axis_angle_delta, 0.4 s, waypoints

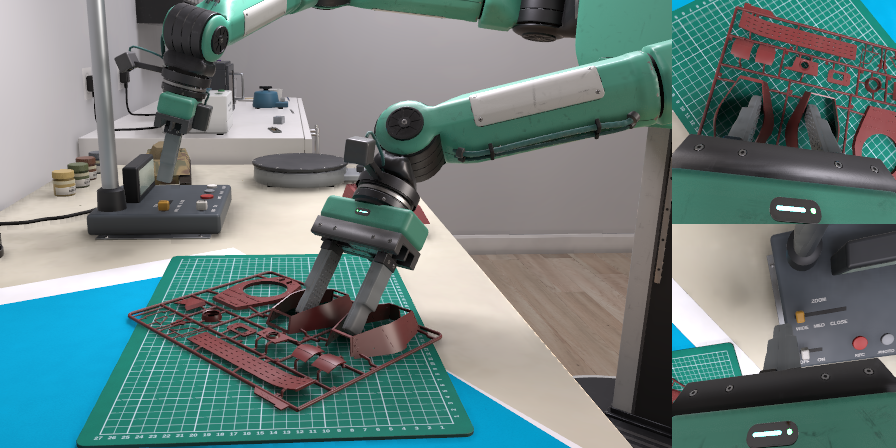R 704 -537 99, 18 -18 -97, -71 -71 0, 0. L 806 -120 25, 64 1 -77, 1 -100 -1, 53. Camera 1283 297 293, -73 -63 -26, -65 76 1

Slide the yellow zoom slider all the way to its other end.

right position: 0.0 0.0 0.0; gripper: 0.0
left position: -1.1 0.2 0.0; rotation: -0.08 -0.07 -0.99 2.5; gripper: 6.2
